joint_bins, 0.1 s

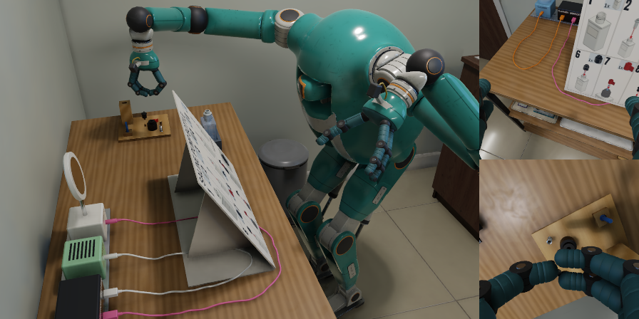R joints 102 67 -54 84 90 -104 81, 581 -272 949, 2 0 -100, 76 -65 1, 0, tips 0 -10 129, 12 5 130, -12 6 131. L joints 7 68 68 141 -102 94 -60, 393 434 1057, 79 4 -61, 3 -100 -3, 126, tips 0 75 145, 12 -74 147, -12 -74 147. Torso joints 389. Base. Camera 932 1006 1542, -39 -74 -55, -88 47 -2

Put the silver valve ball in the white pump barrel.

137 129 123 139 137 128 155 1 128 128 128 128 128 128 128 128 128 128 129 129 128 129 128 128 255 128 128 128 128 128 128 128 128 128 127 128 128 128
